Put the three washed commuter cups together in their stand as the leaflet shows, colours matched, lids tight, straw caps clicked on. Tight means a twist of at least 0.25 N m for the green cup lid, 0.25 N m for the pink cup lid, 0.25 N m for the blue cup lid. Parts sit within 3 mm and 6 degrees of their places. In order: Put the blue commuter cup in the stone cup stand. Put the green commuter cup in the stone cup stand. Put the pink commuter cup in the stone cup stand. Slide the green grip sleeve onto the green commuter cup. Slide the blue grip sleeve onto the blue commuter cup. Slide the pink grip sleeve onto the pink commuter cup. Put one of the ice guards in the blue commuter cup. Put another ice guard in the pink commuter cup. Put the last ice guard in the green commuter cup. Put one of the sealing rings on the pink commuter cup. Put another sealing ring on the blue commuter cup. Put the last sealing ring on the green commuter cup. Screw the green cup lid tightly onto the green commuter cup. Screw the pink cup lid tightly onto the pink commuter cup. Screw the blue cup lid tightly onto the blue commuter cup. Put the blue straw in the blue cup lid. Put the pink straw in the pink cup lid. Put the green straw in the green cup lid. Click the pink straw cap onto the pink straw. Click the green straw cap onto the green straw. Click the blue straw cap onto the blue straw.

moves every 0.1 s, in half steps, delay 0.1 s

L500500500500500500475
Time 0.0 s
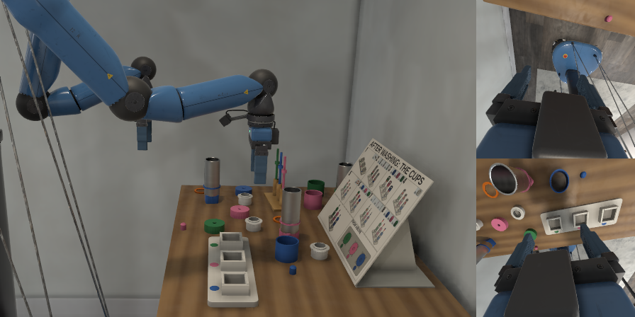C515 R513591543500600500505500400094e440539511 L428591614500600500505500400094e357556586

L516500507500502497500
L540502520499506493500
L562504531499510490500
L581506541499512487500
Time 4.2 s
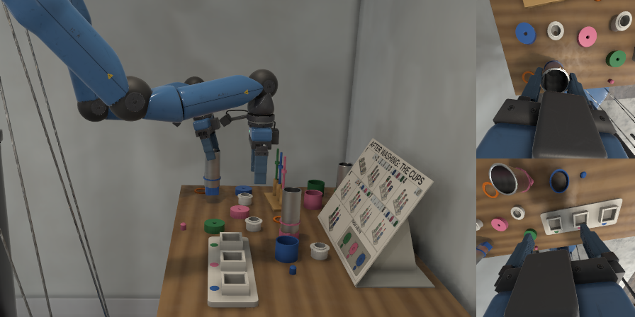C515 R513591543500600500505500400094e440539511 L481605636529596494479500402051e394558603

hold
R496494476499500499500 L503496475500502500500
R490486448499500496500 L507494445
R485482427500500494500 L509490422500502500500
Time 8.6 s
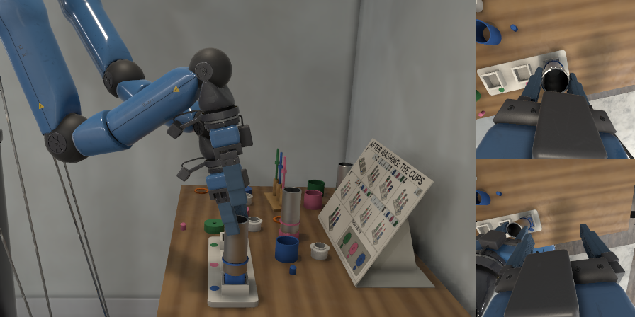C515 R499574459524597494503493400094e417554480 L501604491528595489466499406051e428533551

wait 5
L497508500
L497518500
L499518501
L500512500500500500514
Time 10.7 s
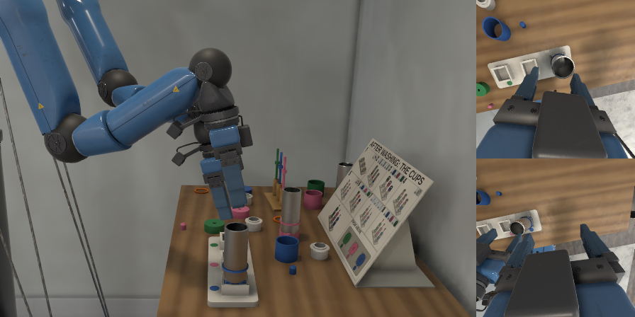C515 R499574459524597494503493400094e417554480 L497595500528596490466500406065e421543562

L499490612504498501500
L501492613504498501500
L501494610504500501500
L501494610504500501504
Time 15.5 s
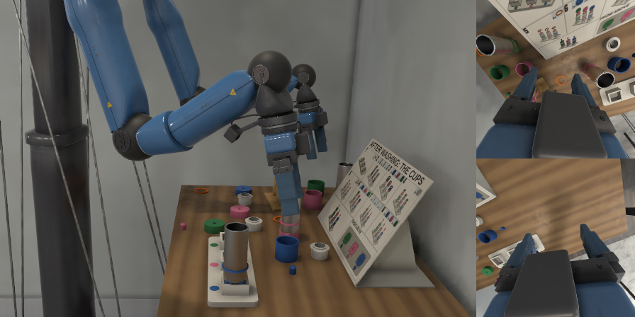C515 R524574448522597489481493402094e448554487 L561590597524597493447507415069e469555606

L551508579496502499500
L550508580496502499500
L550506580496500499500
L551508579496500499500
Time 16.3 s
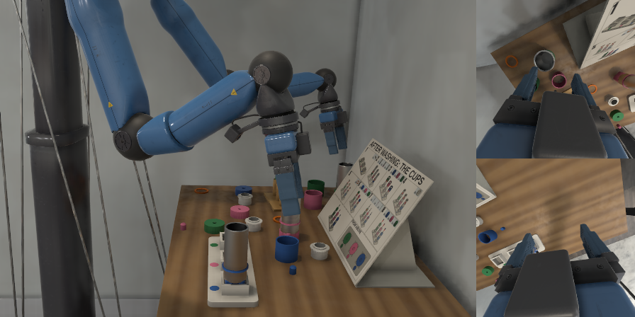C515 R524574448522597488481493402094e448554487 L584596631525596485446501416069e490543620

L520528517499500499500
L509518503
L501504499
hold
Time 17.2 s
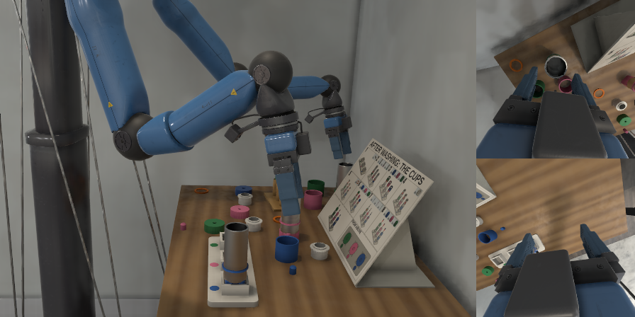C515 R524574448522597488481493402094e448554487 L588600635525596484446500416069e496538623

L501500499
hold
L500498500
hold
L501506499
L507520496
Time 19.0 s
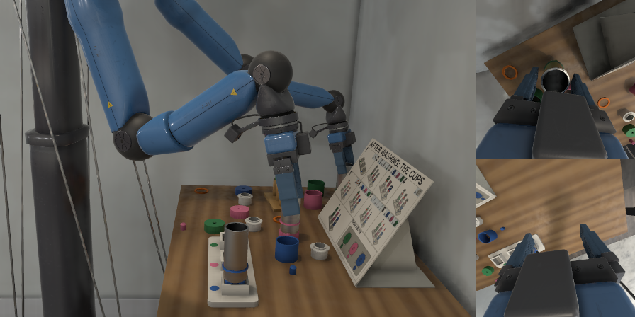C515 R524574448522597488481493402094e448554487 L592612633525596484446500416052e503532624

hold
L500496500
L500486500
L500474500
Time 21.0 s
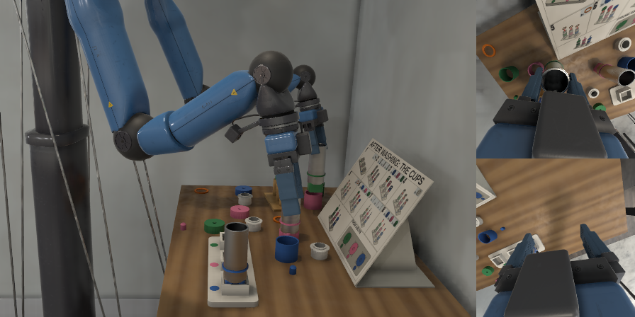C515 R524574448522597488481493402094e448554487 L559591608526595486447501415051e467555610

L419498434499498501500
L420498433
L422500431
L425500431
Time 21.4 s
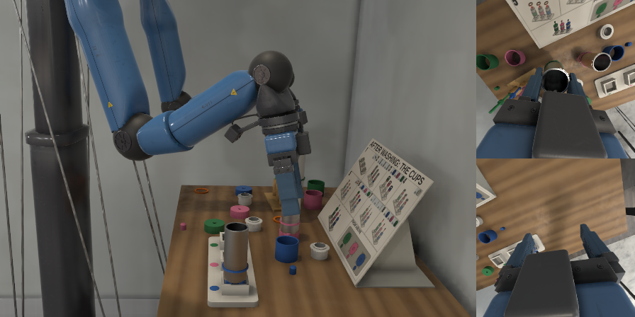C515 R524574448522597488481493402094e448554487 L541591594526596486448501415051e450559607

L425500431
L426500430
L429502427
L429502424
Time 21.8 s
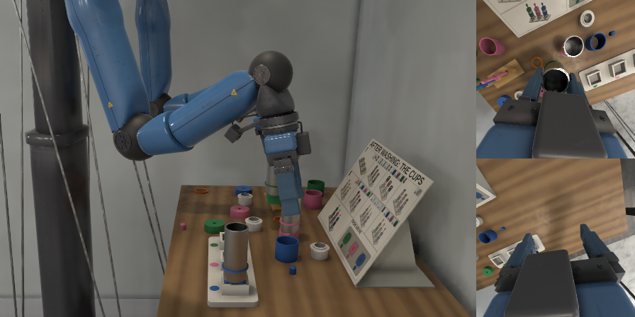C515 R524574448522597488481493402094e448554487 L527591580526596486448501415051e440560608

L432502421
L436504420
L439506420497498500500
L440506418
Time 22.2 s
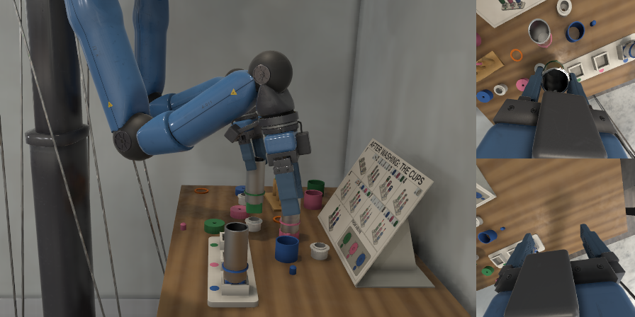C515 R524574448522597488481493402094e448554487 L512592563526596486448501414051e433559612

L443510421
L449516430
L463524449
L480530469
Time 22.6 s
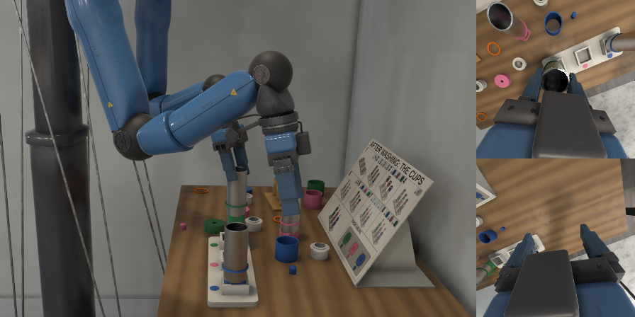C515 R524574448522597488481493402094e448554487 L499596546526595485449501414051e434559614

L493520487
L497506497
hold
hold
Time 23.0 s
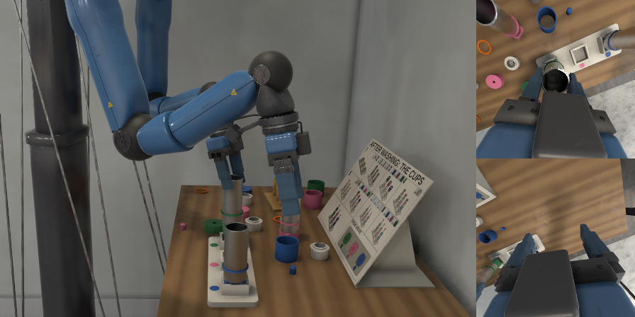C515 R524574448522597488481493402094e448554487 L498598545526595485449500414051e434559614

L500508503
L501516504
L500518503
L500518500
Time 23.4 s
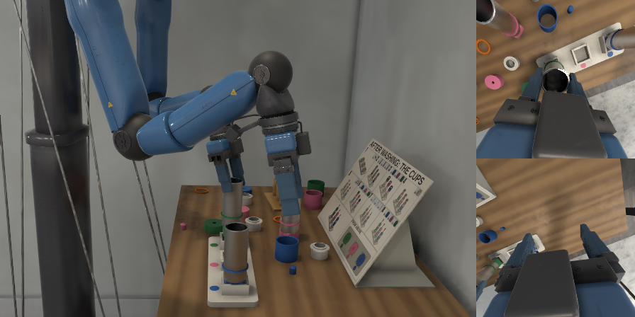C515 R524574448522597488481493402094e448554487 L498601545526595485449500414051e434559615

L500516500
L500512500
L500508500
hold
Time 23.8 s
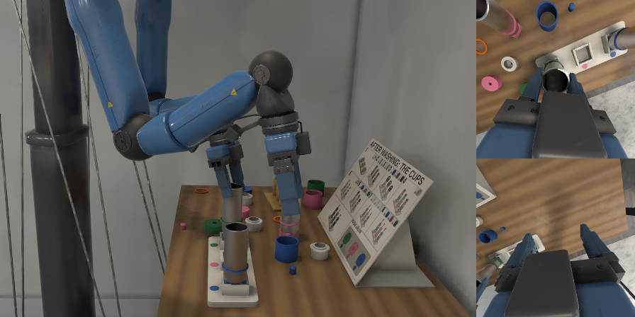C515 R524574448522597488481493402094e448554487 L498605545526595485449500414051e433559615

hold
hold
hold
L499508501
L499518501
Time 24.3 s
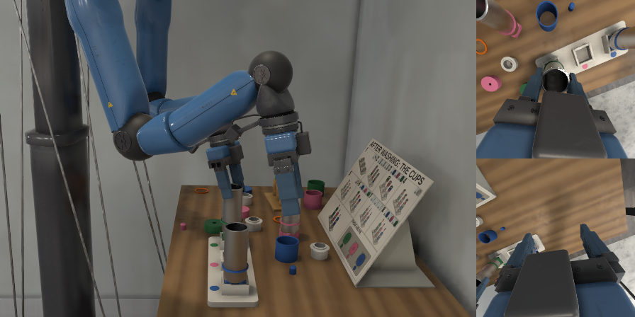C515 R524574448522597488481493402094e448554487 L498605545526595485449500414051e433559616

L500518500
L500514500501502499514
hold
L500500500500500500500
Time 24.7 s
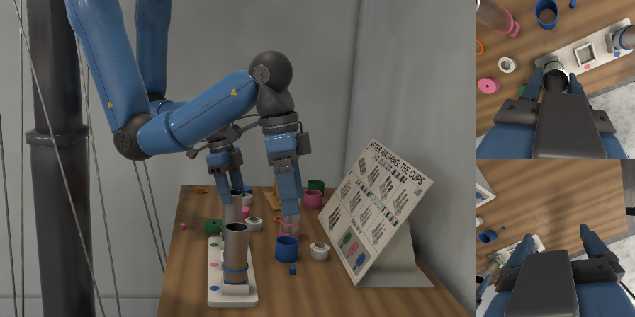C515 R524574448522597488481493402094e448554487 L498609545526595485448501415051e433559616

L500500500
hold
hold
R500500506500500500475 L499496501
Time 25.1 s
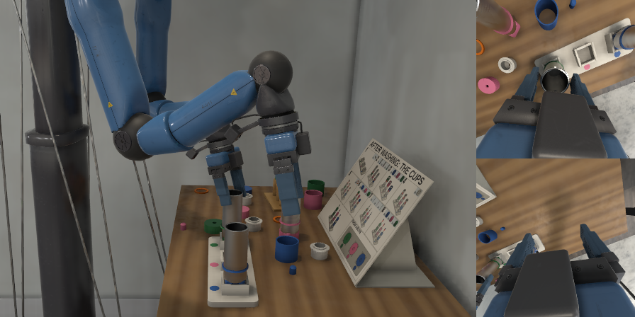C515 R524574448522597488481493402094e448554487 L498609545526595485448501414065e433559616

R502504527500496500500 L493476504
R505508555500492500500 L487454510501500501500
R506512582503490500500 L490446527503500506500
R506516599503488500500 L497450548504500510500
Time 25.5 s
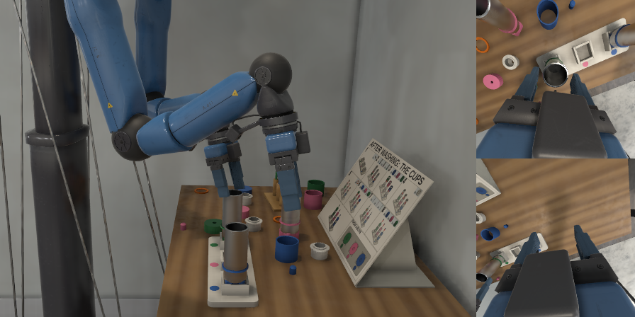C515 R525575457522597490485493401069e447555490 L497602547525596486448501414065e432559616

R508518606503486500500 L513472569506500511500
R508518609503484500500 L526496585507500513500
R509518607503484500500 L533510589509500514500
R509518607504486499500 L534516590509500514500
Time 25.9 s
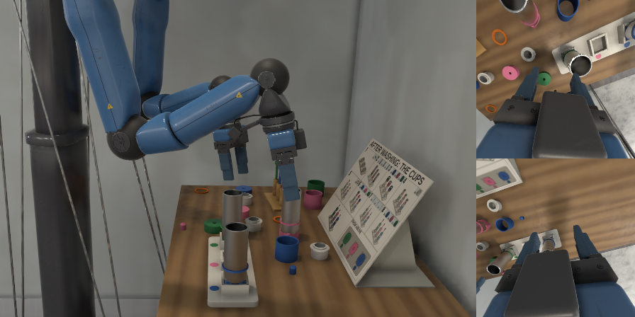C515 R527580483523597494498494400069e442557498 L501598565515598490448500415065e429559615

R509518607504486499500 L536520589510500513500
R508518609504486499500 L534520587510500513500
R509518610504486499500 L533518583509500511500
R509518607503484500500 L529518576507498510500
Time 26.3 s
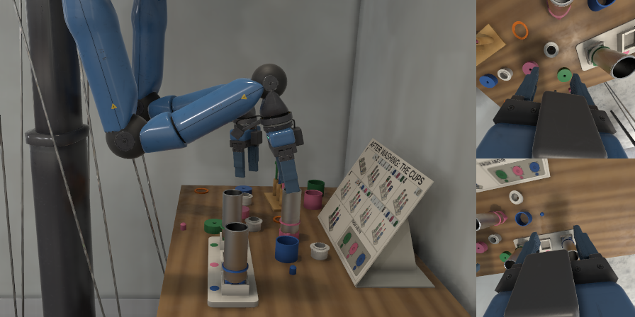C515 R529584507525597499508497400069e441557503 L509602584505600496448499415065e431559610

R509518607504484499500 L524514561507498507500
R509518610504486499500 L519510547506500506500
R511518609503486497500 L511506525
R509520607503484497500
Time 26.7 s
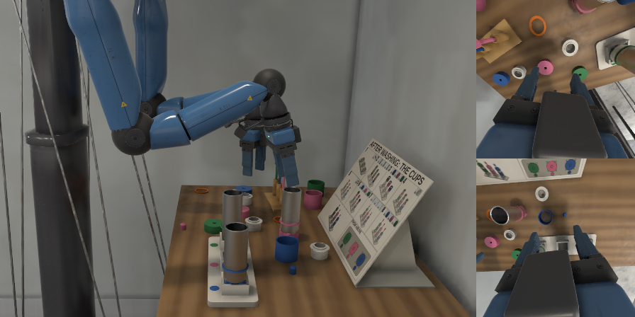C515 R531588529525597502518498402069e442557507 L513604594500600499448499414065e435560609

R509522607503484497500 L500500500503500500500
R511522606503484497500
R513526600506484497500
R513528592506486497500
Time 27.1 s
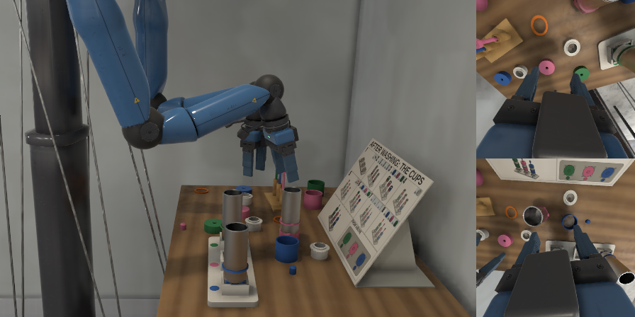C515 R533594555527596508531499405069e448554516 L513604595500600500448500414065e435560609

R513532566503488497500
R512534537503490497500
R509522514501494499500
hold
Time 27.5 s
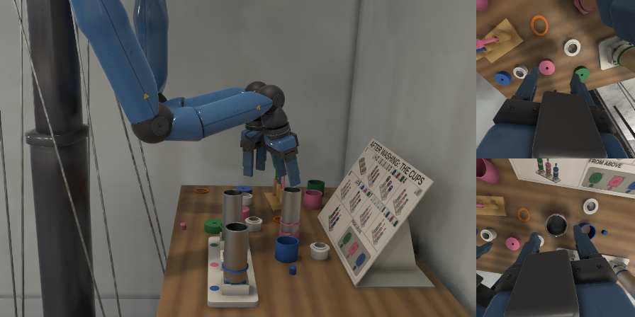C515 R536601565527596511538500407069e450553519 L513604595500600500448500414065e435560609

hold
hold
hold
hold
R507514501
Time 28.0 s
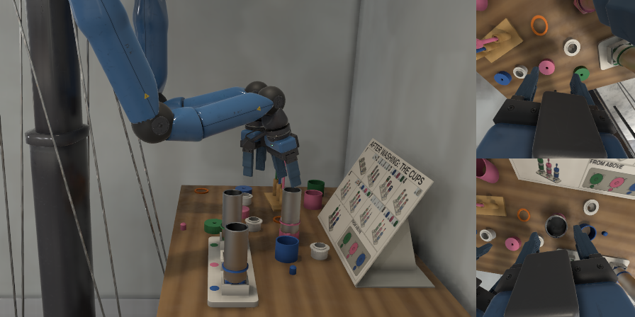C515 R536601565527596511538500407069e451553519 L513604595500600500448500414065e435560609

R511528503
R513538504
R513542504
R510536504
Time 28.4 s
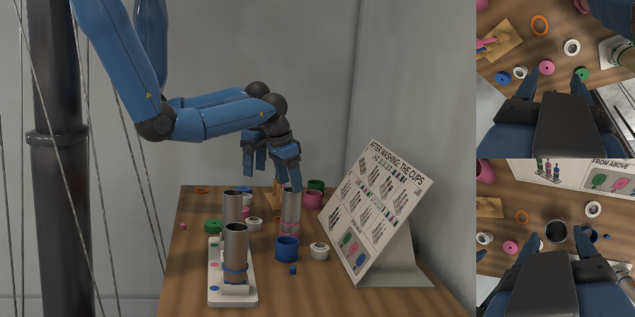C515 R538607566527596511538500407069e453552520 L513604595500600500448501414065e435560609

R507524504
R504512501
hold
hold
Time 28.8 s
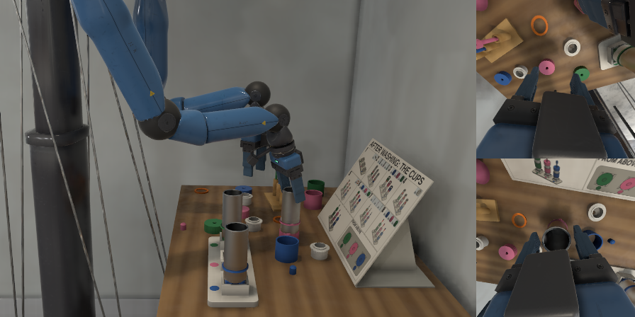C515 R540612566527596511538500407069e454551521 L513604595500600500448500414065e435560609

R497500500500498500471
R499500501
hold
R500498500
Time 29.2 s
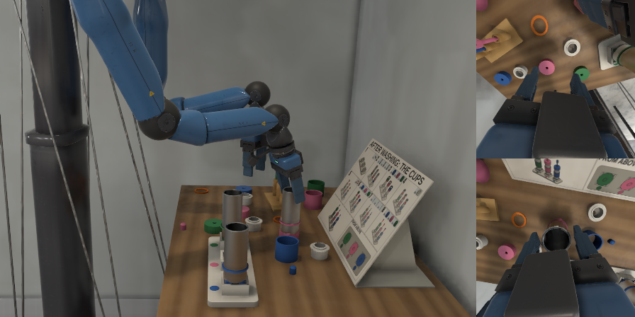C515 R540612566527596511539500408065e454551521 L513604595500600500448500414065e435560609

hold
hold
R500498500
R500488500
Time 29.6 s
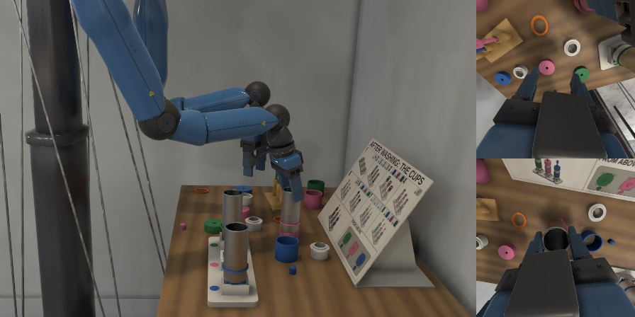C515 R539612566527596511539500408051e454551521 L513604595500600500448500414065e435560609

R500474500
R500464500
R500464500
R500476500
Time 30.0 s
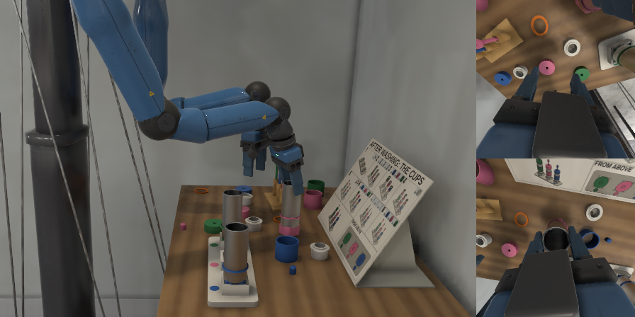C515 R540606566527596511539500408051e454551521 L513604595500600500448500414065e435560609

hold
hold
hold
R484484485500506500500 L517488517499498496512
R466470466500514500500 L536476535500494492500
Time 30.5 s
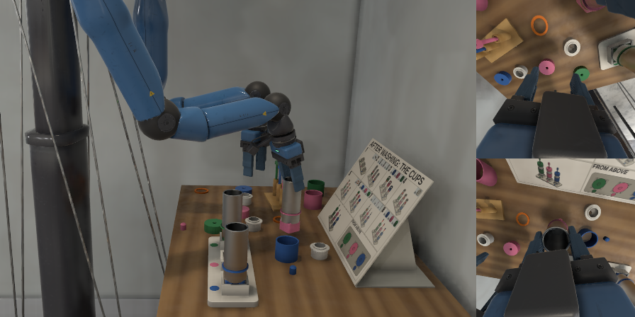C515 R539604566527596511538500408051e452552520 L513604595501600500449500414065e436560608

R452462449501518499500 L551468548500490489500
R444458437500520500500 L560464556499488487500
R442462425500522500500 L567466563498488484500
R443472421500524500500 L571472567498488484500
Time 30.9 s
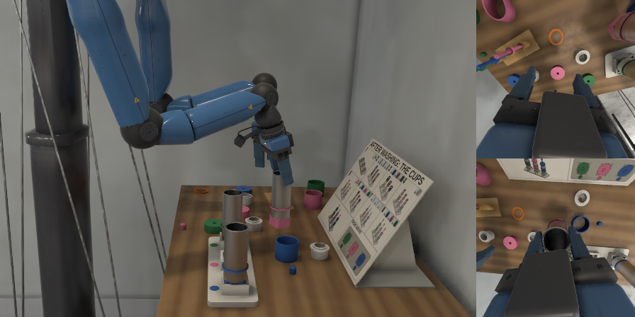C515 R528595554529595508525500403051e440557512 L526597606510600499456504410077e444560608

R443482415499524501500 L575484569498488484500
R443490413499524501500 L577498567496488484500
R439496414500524500500 L574514567494488486500
R434500418500524500500 L568526567494488486500
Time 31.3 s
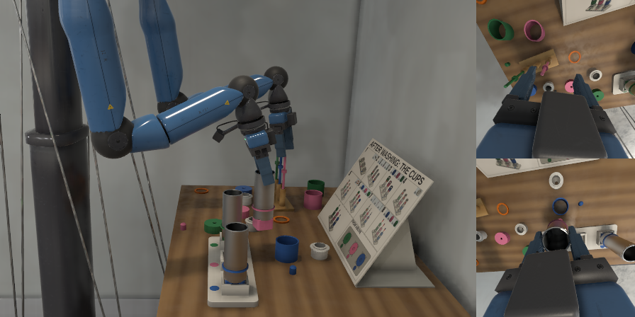C515 R515592535530595503507501400051e425560504 L543595621521598497465505407077e455558611

R435506427499524501500 L558534572493492484500
R439514437499522501500 L550540577494494486500
R456524456499518501500 L541544580494494486500
R476530476500514500500 L536548580494494486500
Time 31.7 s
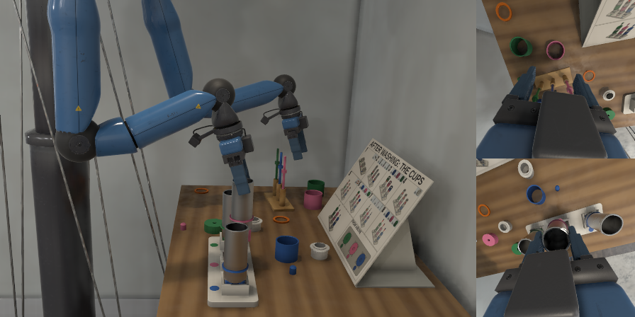C515 R502594520529596498490501401051e410559499 L555603638531595494471503404077e463556617

R490522490 L533554580496494487500
L532556576496494487500
R500500500499500501500 L530558566496494487500
L529556554496494487500
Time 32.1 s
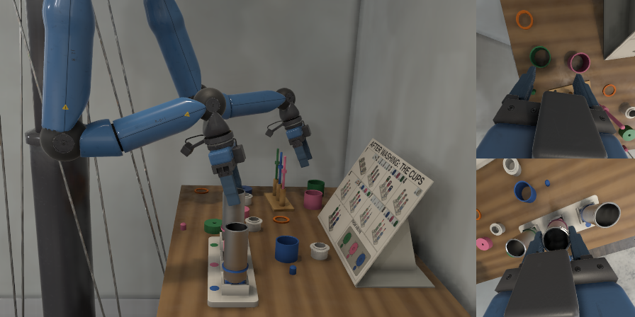C515 R500598518529596496485501401051e408559498 L563615655540591491475501403077e470553624

L526550534496496490500
L520540514497496492500
L511522503
hold
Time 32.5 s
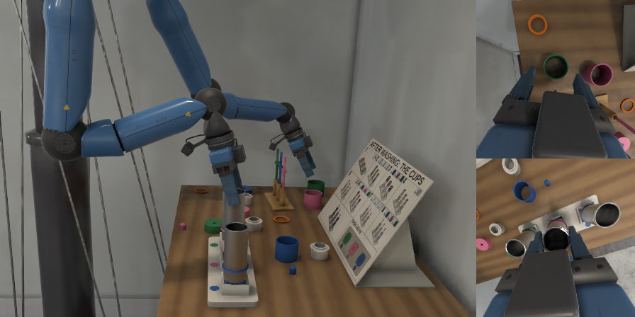C515 R500598518529596496485500401051e408559498 L568625662547588490478500402077e475550629

hold
hold
R500508500 L507514496
R501518501499502499500 L516528493
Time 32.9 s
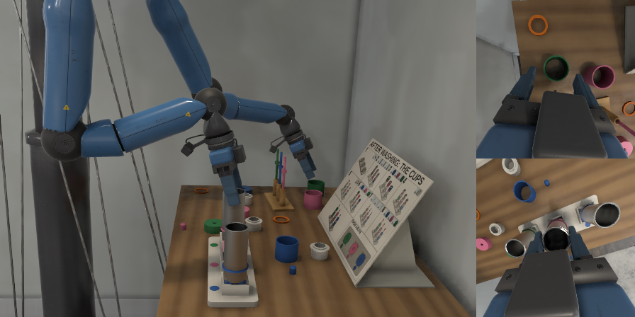C515 R500598518529596496485500401051e408559498 L568625662547588490479500402077e476549629

R503520500 L520538491
R500520500 L523540494
R499516499 L518534496
R500514500 L511524497
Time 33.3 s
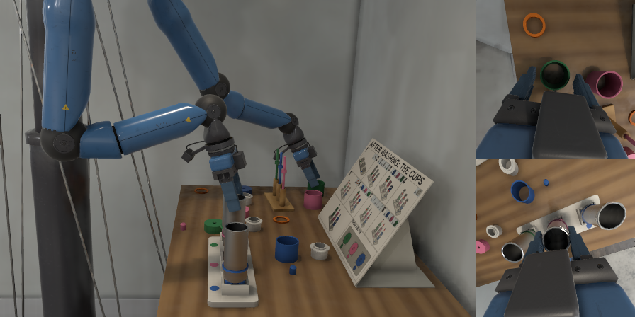C515 R500602518529596495484500401051e407559498 L572633660547588490479500402077e482545632

L504512499
R497500500 L501502499
hold
L499500499500500500471
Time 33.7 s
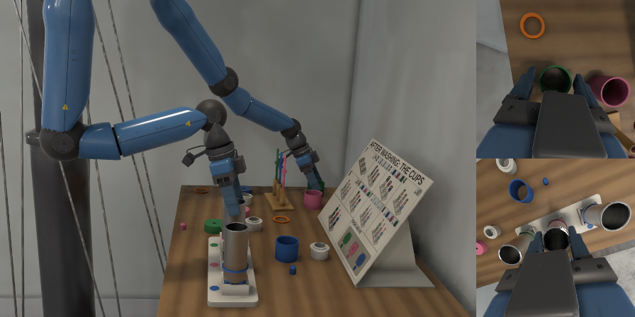C515 R500604518529596495484500401051e407559498 L574636660547588490479500402077e487542634

hold
hold
hold
L499498501
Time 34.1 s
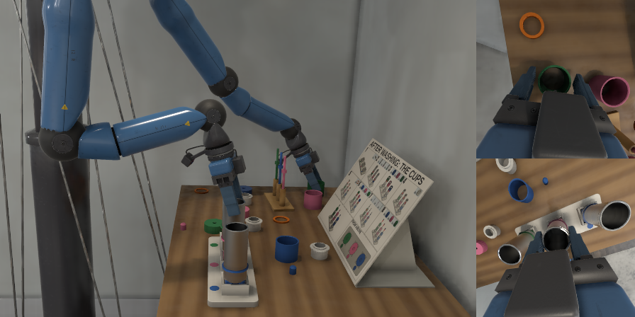C515 R500604518529596495484500401051e407559498 L574636660547588490479500402064e487542634

hold
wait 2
L500498500
L500486500
L500470500
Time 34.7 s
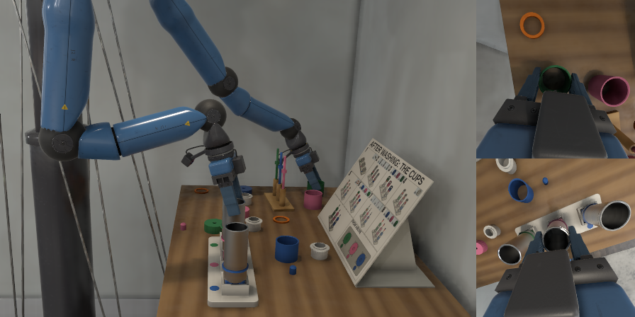C515 R500604518529596495484500401051e407559498 L574636660547588490479500402058e487542634

L500460500
L499458499
L499474499
L500492500
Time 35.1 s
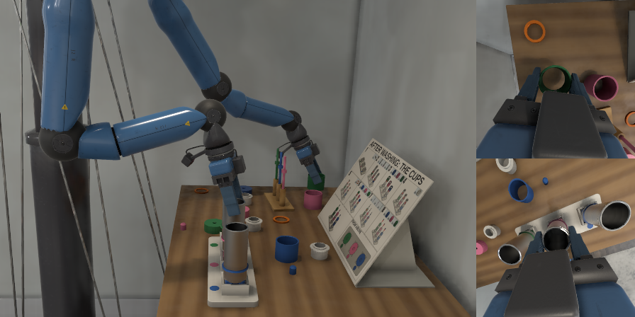C515 R500604518529596495484500401051e407559498 L574628660547588490479500402058e481546630

hold
hold
hold
R500510500
